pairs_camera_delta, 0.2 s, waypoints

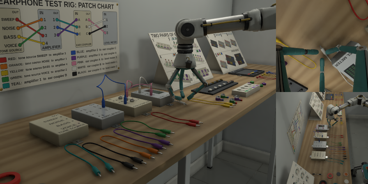R 182 49 1101, 2 97 23, -87 -10 47, 25, tips 0 -19 168, 16 10 167, -16 10 168. Base. Camera 318, 0 -97 -25

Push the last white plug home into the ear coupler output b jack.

position x=+0 y=+14 z=+1 rotation rx=+0.7 ry=-3.0 rz=-0.1 thumb thumb_x=+0 thumb_y=+0 thumb_z=+0 index index_x=+0 index_y=+0 index_z=+0 middle middle_x=+0 middle_y=+0 middle_z=+0 | base forward=+0 left=+0 turn_left=+0.0
